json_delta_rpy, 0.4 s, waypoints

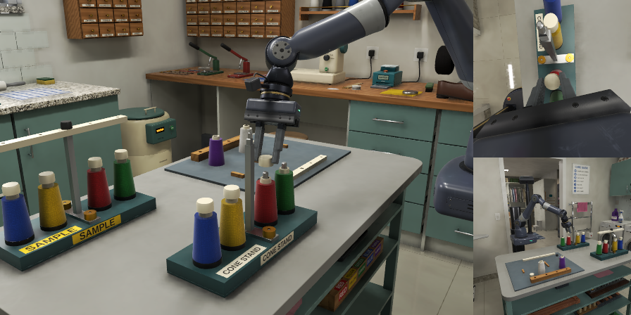R 449 446 986, -9 39 -92, 98 22 0, 31. Base. Camera -32 1207 1274, 56 -77 -31, -81 -59 -1

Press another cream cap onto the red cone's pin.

{"arm": {"position": {"x": 0.2, "y": -0.4, "z": -10.0}, "grip": 0.00}, "base": {"forward": 0.0, "left": -0.1, "turn_left": 0.0}}
